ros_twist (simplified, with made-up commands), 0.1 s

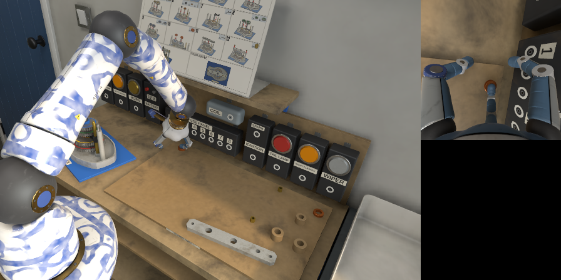R 639 145 39, 34 45 -83, 92 -34 19, 69, tips 0 -43 145, 37 22 146, -35 22 145. Base. Camera -122 -467 685, 72 43 -55, 54 -84 7

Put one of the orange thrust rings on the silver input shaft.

twist: {linear: {x: -0.076, y: 0.000, z: 0.007}, angular: {x: 0.00, y: 0.00, z: 0.00}}
gripper: {position: 0.070}
thumb: {thumb_x: 0.000, thumb_y: 0.000, thumb_z: 0.000}
index: {index_x: 0.000, index_y: 0.000, index_z: 0.000}
middle: {middle_x: 0.000, middle_y: 0.000, middle_z: 0.000}
cmd_vel: {linear: {x: 0.000, y: 0.000}, angular: {z: 0.00}}
